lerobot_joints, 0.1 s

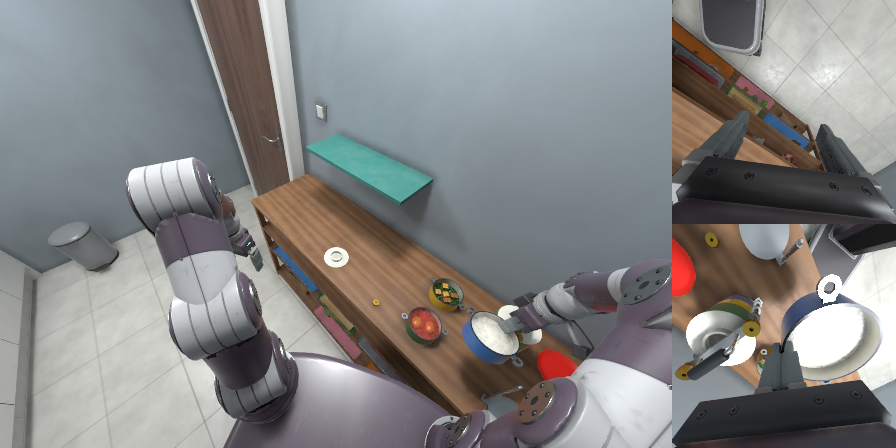R joints 31 12 31 99 13 43 -80, 375 -339 246, 2 17 -99, -62 77 12, 5. L joints 43 15 19 107 0 40 -43, 322 433 267, 0 0 -100, 0 100 0, 94. Torso joints 787. Base. Camera 19 26 865, 66 22 -71, 31 -95 0
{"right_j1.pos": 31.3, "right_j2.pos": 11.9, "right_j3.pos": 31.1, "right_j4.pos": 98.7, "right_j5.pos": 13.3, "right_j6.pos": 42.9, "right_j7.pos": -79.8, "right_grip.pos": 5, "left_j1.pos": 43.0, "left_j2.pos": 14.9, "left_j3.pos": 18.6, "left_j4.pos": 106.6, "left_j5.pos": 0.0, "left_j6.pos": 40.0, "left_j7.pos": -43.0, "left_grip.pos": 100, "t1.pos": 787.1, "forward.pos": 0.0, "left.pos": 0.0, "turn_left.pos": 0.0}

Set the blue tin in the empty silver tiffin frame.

{"right_j1.pos": 40.3, "right_j2.pos": 8.8, "right_j3.pos": 30.7, "right_j4.pos": 100.2, "right_j5.pos": 12.2, "right_j6.pos": 45.9, "right_j7.pos": -93.3, "right_grip.pos": 0, "left_j1.pos": 43.0, "left_j2.pos": 14.9, "left_j3.pos": 18.7, "left_j4.pos": 106.6, "left_j5.pos": 0.0, "left_j6.pos": 39.9, "left_j7.pos": -42.9, "left_grip.pos": 100, "t1.pos": 787.2, "forward.pos": 0.1, "left.pos": -0.1, "turn_left.pos": 0.0}
